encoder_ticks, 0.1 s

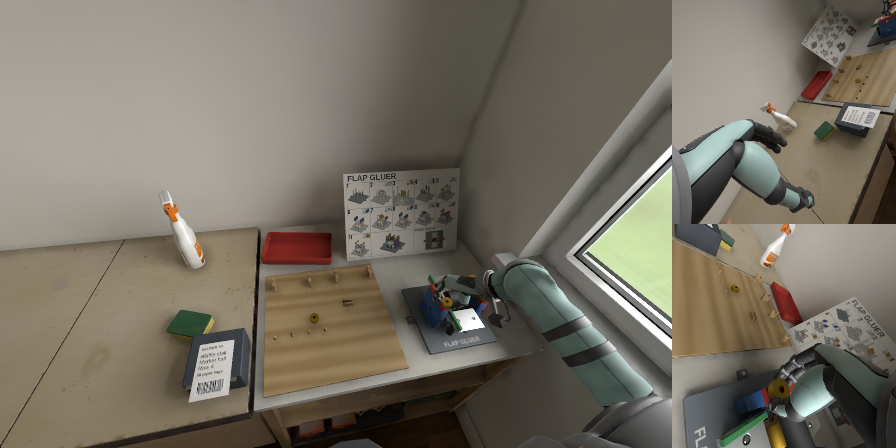R joints -16 44 21 114 87 -78 -2, 337 -442 838, 0 0 -100, 94 35 0, 18, tips 8 24 104, 19 54 105, 3 55 105. L joints -14 87 44 122 129 -89 26, 357 380 1119, 0 0 -100, -87 50 0, 64, tips 13 -1 104, 17 -78 106, 3 -77 105. Torso joints 264. Base. Head -22 36. Camera 125 -32 1399, 69 -30 -66, -37 -93 4
1862,2554,2292,3344,3033,1162,2025,18,8,24,104,19,54,105,3,55,105,1890,3039,2551,3441,3513,1032,2343,64,13,-1,104,17,-78,106,3,-77,105,264,0,0,2048,1798,2457

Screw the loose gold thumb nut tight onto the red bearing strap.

1852,2521,2293,3395,2907,1165,2197,3,16,46,97,17,40,99,4,46,102,1890,3040,2553,3441,3515,1031,2345,64,13,-1,104,17,-78,106,3,-77,105,263,0,0,2048,1800,2458
